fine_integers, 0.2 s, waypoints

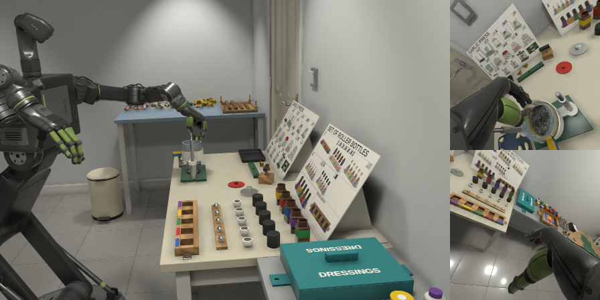R 365 -426 312, -1 0 -100, 100 0 -1, 96, tips 15 -12 123, 21 106 124, 4 106 125, -13 107 122, -28 104 102. L 523 331 172, -1 -1 -100, -95 -31 2, 6, tips 15 -35 124, 24 -57 126, 6 -57 125, -10 -42 56, -22 -42 51. Base. Camera 965 -1310 597, -18 94 -28, 98 18 -3
36456,-42581,31240,-22164,-22150,44,9600,1497,-1205,12306,2110,10565,12424,396,10633,12532,-1253,10669,12162,-2814,10436,10222,52344,33148,17219,25325,-18371,-139,649,1483,-3537,12406,2354,-5659,12585,623,-5713,12545,-1001,-4231,5614,-2164,-4168,5071,0,0,0

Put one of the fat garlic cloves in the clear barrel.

36434,-42528,31269,-22175,-22160,44,9600,1492,-1200,12307,2112,10562,12425,393,10631,12533,-1256,10666,12164,-2816,10434,10224,52286,33283,16614,25132,-18642,-129,511,1483,-3437,12406,2354,-5759,12585,623,-5813,12545,-1001,-4131,5614,-2102,-4127,5107,1,0,-2
